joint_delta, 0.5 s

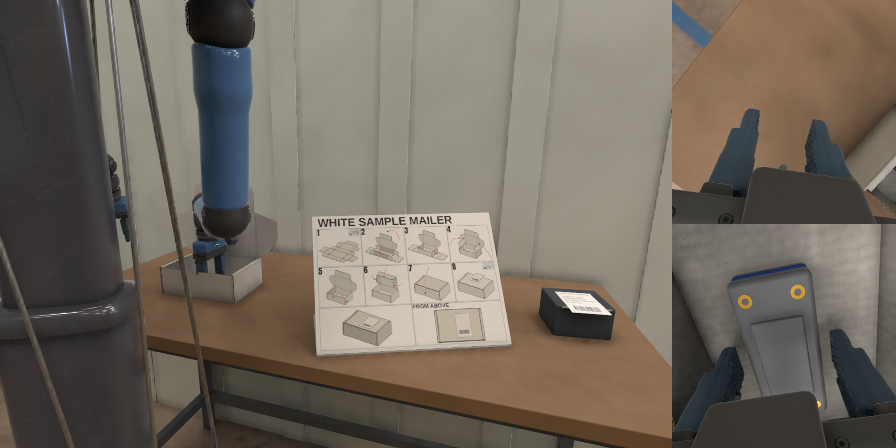R joints -14 6 86 0 -92 -47, 463 -121 883, 0 0 -100, 87 -49 0, 72. L joints -11 7 106 -4 -94 11, 531 140 1011, 32 0 -95, 1 -100 0, 40. Torso joints 826. Base. Camera -686 -263 1296, 96 -19 -22, -20 -98 -1

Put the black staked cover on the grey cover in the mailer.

R500501607500393500500 L500500501500500500500 B500500500
